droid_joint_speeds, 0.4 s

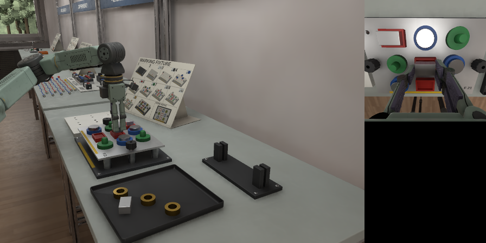R joints -50 105 73 113 69 99 -57, 641 -71 962, 0 0 -100, -18 -98 0, 45. Torso joints 615. Base. Camera 179 -1015 1305, 59 74 -31, 78 -63 0

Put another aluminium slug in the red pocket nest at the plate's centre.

[0.00, -0.02, 0.03, 0.02, 0.02, -0.02, 0.00, 0.71, 0.000, 0.000, 0.000, 0.000]
